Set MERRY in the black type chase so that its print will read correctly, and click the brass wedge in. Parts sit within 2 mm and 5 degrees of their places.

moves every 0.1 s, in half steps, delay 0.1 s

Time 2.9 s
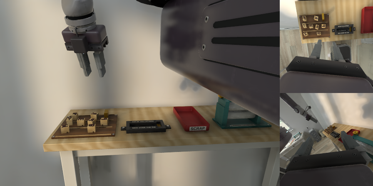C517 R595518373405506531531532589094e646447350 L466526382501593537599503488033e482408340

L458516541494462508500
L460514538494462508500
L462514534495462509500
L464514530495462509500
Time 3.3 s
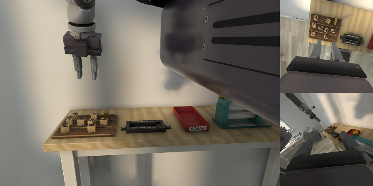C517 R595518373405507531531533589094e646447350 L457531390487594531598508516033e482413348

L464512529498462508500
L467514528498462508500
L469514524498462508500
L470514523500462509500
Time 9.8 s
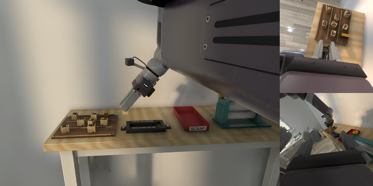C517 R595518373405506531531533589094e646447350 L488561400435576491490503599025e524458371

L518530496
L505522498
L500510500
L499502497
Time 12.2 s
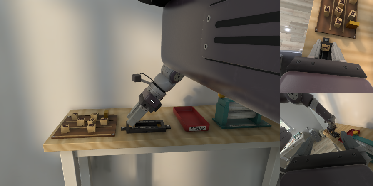C517 R595518373405506531531533589094e646447350 L490573400435576494492502600038e524468372

L496488498
L496472498
L487458500500502500500
L470446502500508500500
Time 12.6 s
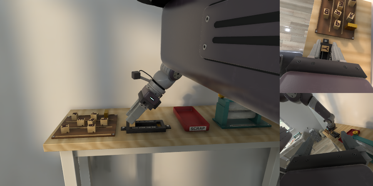C517 R595518373405506531531533589094e646447350 L489568400435576494493502600038e523463371

L444452507501512498500
L425468510501516498500
L413484511498520499500
L412494512498522499500
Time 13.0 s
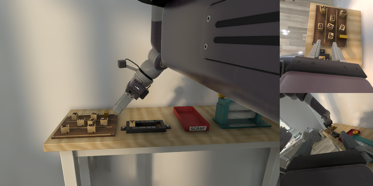C517 R595518373405506531531533589094e646447350 L474561402436577501505502600038e513455370

L412500512501522498500
L415506511501520498500
L427510509502518501500
L444514507502514501500
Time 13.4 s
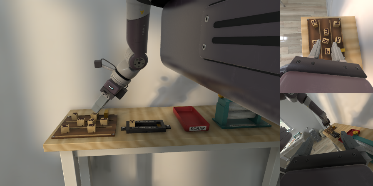C517 R595518373405506531531533589094e646447350 L457562404438578510520502598038e500456367

L469514504500508500500
L486512501500504500500
L497506501
hold
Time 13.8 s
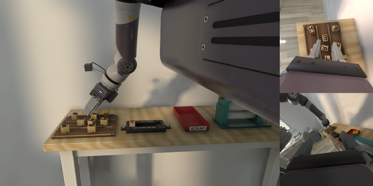C517 R595518373405506531531533589094e646447350 L452565405439578513523502597038e497458367

hold
hold
L499510497502500501497
L500522496
L499528497503500499500
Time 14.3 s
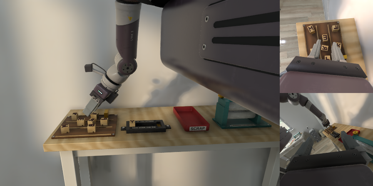C517 R595518373405506531531533589094e646447350 L453567405438578513523502597035e497461367

L499528497503502499500
L499522497
L499516497
L499508497
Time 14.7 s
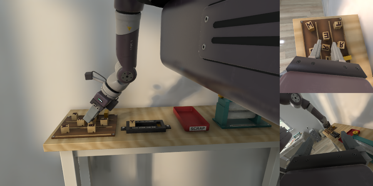C517 R595518373405506531531533589094e646447350 L452572405439578515524501597035e497466366

hold
hold
hold
L500498500500500500465
hold
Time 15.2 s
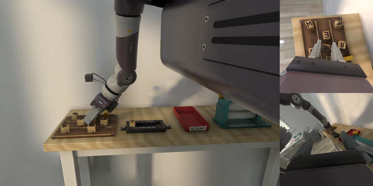C517 R595518373405506531531533589094e646447350 L452573404439578515524501597035e497466366

hold
L499498497
L499490497
L499472497
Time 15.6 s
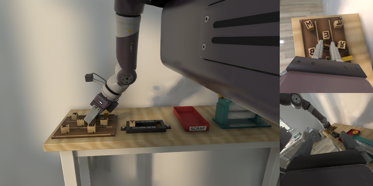C517 R595518373405506531531533589094e646447350 L452572405439578515524501597025e497466366

L504454497500498500500
L514440496500496500500
L532444494498492499500
L557460491496488498500
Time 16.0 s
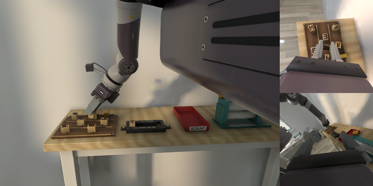C517 R595518373405506531531533589094e646447350 L456562404439578513522501598025e500455366

L578478489496484498500
L591490490496482500500
L597500488496480500500
L601502485497480501500
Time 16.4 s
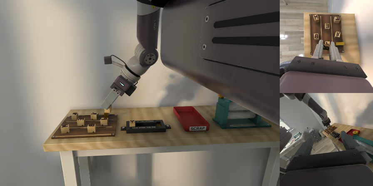C517 R595518373405506531531533589094e646447350 L474559403437578503509503600025e512452369

L596506485500480500500
L593514486500480500500
L576526488501482498500
L552538491503488499500
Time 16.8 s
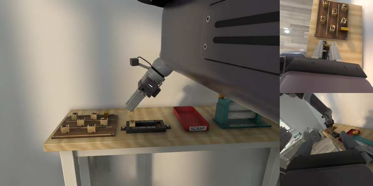C517 R595518373405506531531533589094e646447350 L493562400437577495495503600025e526456371

L528540494503492499500
L511532497
L503520499
L499508497
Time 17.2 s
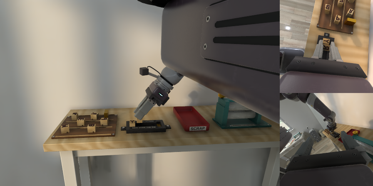C517 R595518373405506531531533589094e646447350 L497568400437577493492502600025e528463371

hold
hold
hold
L498502499
L496506498
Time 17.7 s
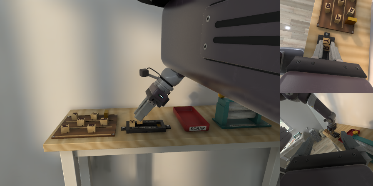C517 R595518373405506531531533589094e646447350 L497569400437578494492502600025e528463371

L495508497500502500500
L495508497
L495508497
L496510498
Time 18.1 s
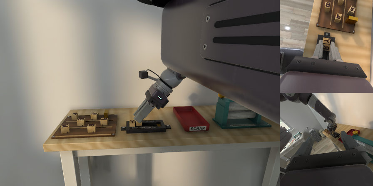C517 R595518373405506531531533589094e646447350 L496571400437577494493502600025e528465371

L495510497
L492508498
L492504498
L494502499
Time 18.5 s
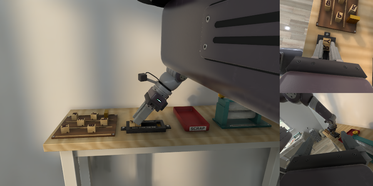C517 R595518373405506531531533589094e646447350 L495573400437578494493502600025e527467371

L496502498
hold
hold
hold
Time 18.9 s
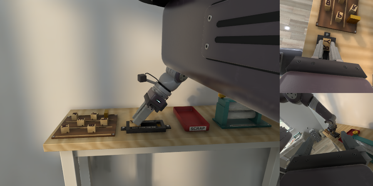C517 R595518373405506531531533589094e646447350 L495573400437577494493502600025e527467371

L498500499
hold
hold
hold
L498498499
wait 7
L499498497500500500513
hold
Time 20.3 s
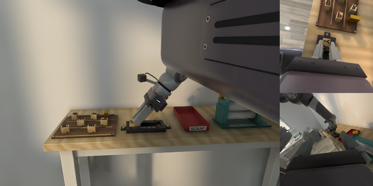C517 R595518373405506531531533589094e646447350 L495573400437578494493502600025e527467371

hold
hold
hold
L496490498
L494476499
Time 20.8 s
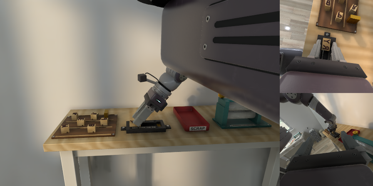C517 R595518373405506531531533589094e646447350 L495572400437577494493502600038e527466371

L489460503497506494500
L481446506492516489500
L474450511490524485500
L470468514489528483500
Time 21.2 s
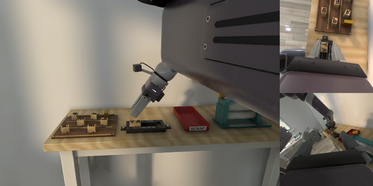C517 R595518373405506531531533589094e646447350 L492563401442582496504507600038e522455371

L469486515490530481500
L469496515491530482500
L470500514493532483500
L470500514493532483500
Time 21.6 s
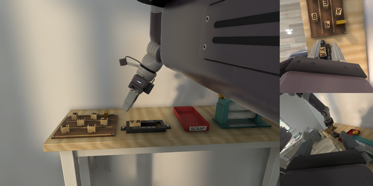C517 R595518373405506531531533589094e646447350 L485562405454589503527511595038e514449371

L470498514498534483500
L470498514499534484500
L470500514500534487500
L470500514502534488500
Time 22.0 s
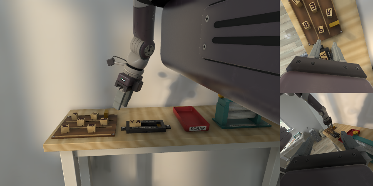C517 R595518373405506531531533589094e646447350 L479562408466594511552508585038e504446370

L472500515504534488500
L472498515506536489500
L473498513505536491500
L473498513506536492500
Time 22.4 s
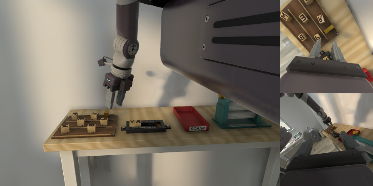C517 R595518373405506531531533589094e646447350 L473562411478595521572501569038e495445369

L473498513510536494500
L473496513512536495500
L475496514512534495500
L476498512513534498500
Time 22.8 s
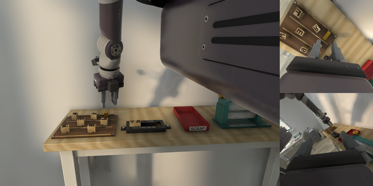C517 R595518373405506531531533589094e646447350 L468562414490594532588494547038e486445367

L476498512514534499500
L474496511516534499500
L475496509517534502500
L475496509519532503500
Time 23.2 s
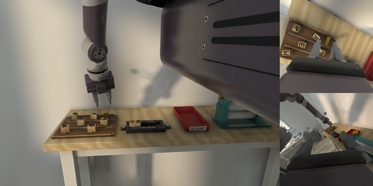C517 R595518373405506531531533589094e646447350 L463562417499590544597490522038e480449363

L477496510519532503500
L477500508520532506500
L478504507520530509500
L477508508520530509500
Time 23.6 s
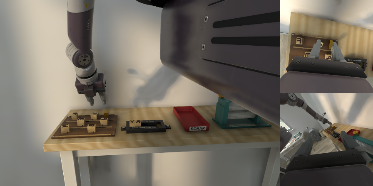C517 R595518373405506531531533589094e646447350 L458562419507583555600493497038e474454358

L480510508519526508500
L484510505517522507500
L489508503513514505500
L496508500
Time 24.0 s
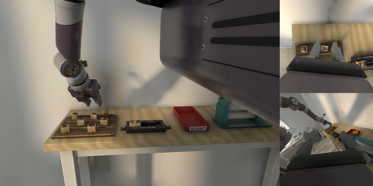C517 R595518373405507531531533589094e646447350 L454564421513577563598499480038e470462356

hold
L501500498500500500500
hold
hold
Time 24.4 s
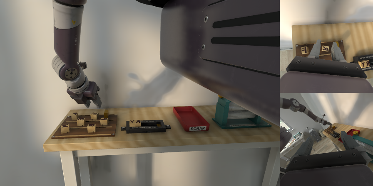C517 R595518373405506531531533589094e646447350 L454565421514576563598499480038e470463355

L501500498
L502508496
L502520496
L502528496
L502530496502502501500
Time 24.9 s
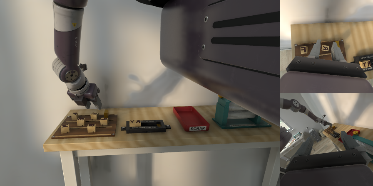C517 R595518373405506531531533589094e646447350 L454568421514576563598499480038e470467356

L501524498
L501516498
L501506498
hold
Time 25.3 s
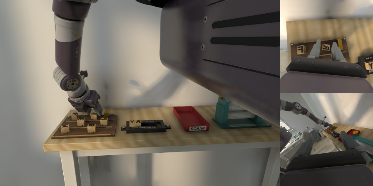C517 R595518373405507531531533589094e646447350 L454573421514576564598500479038e470471355

hold
L501498498500500500462
hold
hold
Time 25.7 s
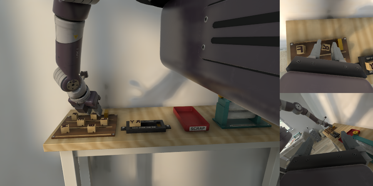C517 R595518373405506531531533589094e646447350 L454573421514576564598500479025e470471355

hold
L501490498
L501474498
L501454498498498499500
L506438497495494497500
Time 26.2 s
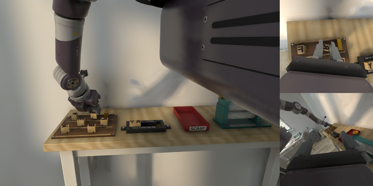C517 R595518373405506531531533589094e646447350 L454570421514576564598500479025e470466355

L512442495489486494500
L520458492484478492500
L523478492482472491500
L525492491481470490500
